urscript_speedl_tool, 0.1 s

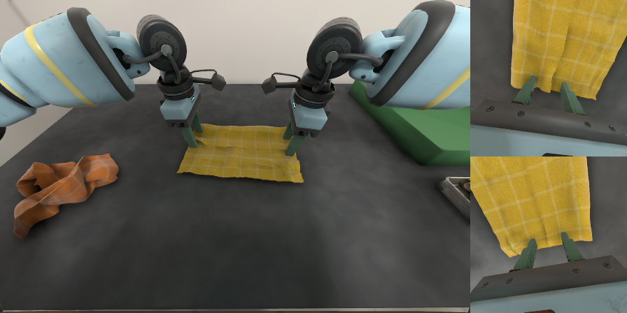R 139 280 292, -7 100 3, 11 -2 99, 49. L -106 280 320, 8 100 2, -10 3 -99, 49. Base. Head 0 49. Camera 310, 0 75 66, 100 0 0

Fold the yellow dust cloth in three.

speedl(in_tool([-0.004, -0.076, 0.002, 0.03, 0.00, 0.00]), a=5) # right
rq_move(142) # right
speedl(in_tool([-0.001, 0.073, 0.004, -0.05, -0.04, 0.00]), a=5) # left
rq_move(143) # left
set_base([0.000, 0.000, 0.00])
set_head([0.00, 0.00])
